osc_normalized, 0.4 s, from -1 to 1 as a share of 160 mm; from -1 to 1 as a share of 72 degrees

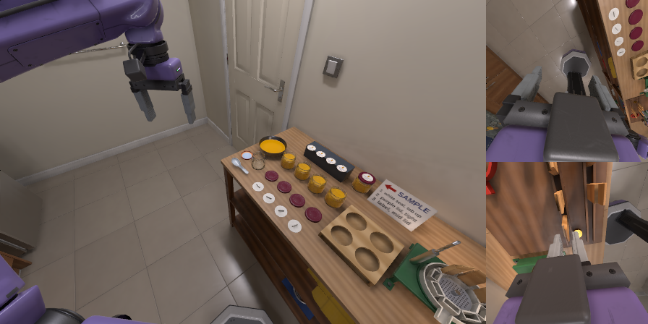R 8 -658 123, 0 0 -100, -65 76 0, 22. L 494 228 482, 0 0 -100, 0 -100 0, 94. Base. Camera 131 9 708, 70 8 -71, 11 -99 0

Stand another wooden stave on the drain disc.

[0.000, -0.001, -0.156, 0.000, 0.000, -0.007, 0.54, 0.000, 0.000, 0.000, 0.000, 0.000, 0.000, -1.00, 0.000, 0.000, 0.000]
